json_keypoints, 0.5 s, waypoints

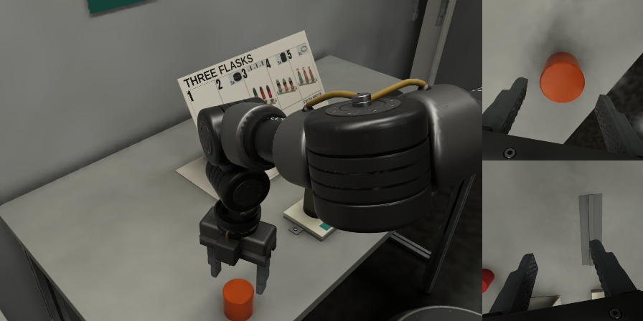R 438 -381 272, 0 0 -100, -100 3 0, 56. L 415 525 88, 0 -1 -100, -98 -18 0, 72. Base. Camera 115 932 687, 48 -66 -58, -81 -59 0
{"right": {"points": [437.8, -381.2, 391.5, 475.5, -382.6, 271.5, 399.5, -380.1, 271.6]}, "left": {"points": [415.4, 526.0, 207.6, 370.0, 516.9, 87.7, 460.6, 533.6, 87.5]}, "base": [0.0, 0.0, 0.000]}

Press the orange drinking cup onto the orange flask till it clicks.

{"right": {"points": [437.9, -381.0, 391.5, 475.6, -382.4, 271.4, 399.6, -380.0, 271.6]}, "left": {"points": [415.0, 525.0, 151.0, 370.1, 516.6, 30.8, 460.7, 533.3, 31.2]}, "base": [0.0, 0.0, -0.001]}
